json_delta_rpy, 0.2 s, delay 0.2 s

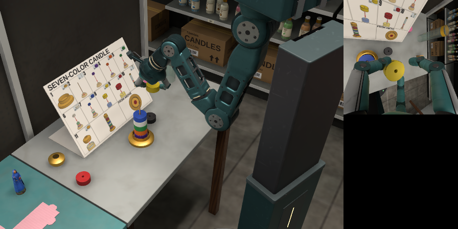R 443 74 243, 48 -34 -81, -24 -94 25, 50, tips 0 -34 153, 26 15 151, -31 18 153. Base. Camera -552 796 1114, 59 -48 -64, -62 -78 1

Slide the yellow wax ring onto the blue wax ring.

{"arm": {"position": {"x": -12.0, "y": 22.6, "z": 3.4}, "rotation": {"roll": 0.5, "pitch": 0.3, "yaw": 2.1}, "grip": 0.23, "thumb": {"thumb_x": 0.0, "thumb_y": -2.8, "thumb_z": 0.6}, "index": {"index_x": 4.5, "index_y": 2.8, "index_z": 1.3}, "middle": {"middle_x": -3.7, "middle_y": 2.3, "middle_z": 1.0}}}
